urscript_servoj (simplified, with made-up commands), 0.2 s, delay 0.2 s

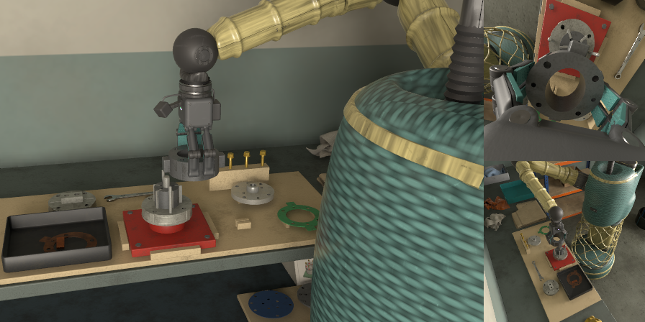R joints 124 35 63 118 112 72 11, 613 -56 170, 0 0 -100, 89 -46 0, 102. Torso joints 552. Base. Camera -247 658 642, 66 -65 -38, -69 -72 3
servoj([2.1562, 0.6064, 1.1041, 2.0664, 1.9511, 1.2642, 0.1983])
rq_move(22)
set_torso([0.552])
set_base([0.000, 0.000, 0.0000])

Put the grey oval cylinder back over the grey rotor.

servoj([2.1488, 0.5708, 1.1131, 2.0361, 1.9607, 1.2600, 0.2025])
rq_move(44)
set_base([0.000, 0.000, 0.0003])
